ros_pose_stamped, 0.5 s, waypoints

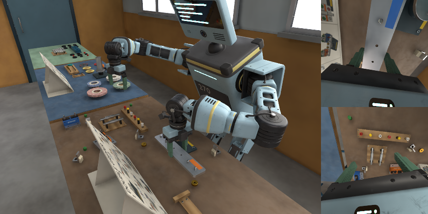R 521 -318 228, 0 0 -100, -33 94 0, 110. L 486 231 114, 1 1 -100, -100 -1 -1, 58. Base. Camera 894 831 701, -43 -77 -47, -86 50 -3
right_pose: {position: {x: 0.5205, y: -0.3175, z: 0.2279}, orientation: {x: 0.167, y: -0.986, z: -0.001, w: 0.002}}
right_gripper: {position: 0.1100}
left_pose: {position: {x: 0.4856, y: 0.2308, z: 0.1138}, orientation: {x: -0.709, y: 0.705, z: -0.001, w: 0.009}}
left_gripper: {position: 0.0578}
base: {forward: 0.0000, left: 0.0000, turn_left: 0.000}

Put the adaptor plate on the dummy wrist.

right_pose: {position: {x: 0.5203, y: -0.3176, z: 0.2289}, orientation: {x: 0.167, y: -0.986, z: -0.001, w: 0.001}}
left_pose: {position: {x: 0.4409, y: 0.0757, z: 0.1254}, orientation: {x: -0.707, y: 0.707, z: -0.006, w: 0.002}}
left_gripper: {position: 0.0479}
base: {forward: -0.0001, left: -0.0001, turn_left: 0.000}
